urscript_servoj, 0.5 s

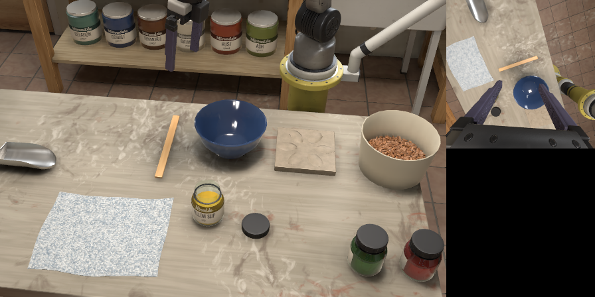R joints 39 8 15 76 -7 76 -103, 322 -292 264, -1 -13 -99, -91 40 -4, 80. Camera 1243 -90 881, -72 -9 -69, -12 99 0
servoj([0.6739, 0.1411, 0.2633, 1.3349, -0.1162, 1.3298, -1.8017])
rq_move(0)

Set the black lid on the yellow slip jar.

servoj([0.4448, 0.2824, 0.2855, 1.2670, -0.0732, 1.2807, -2.0856])
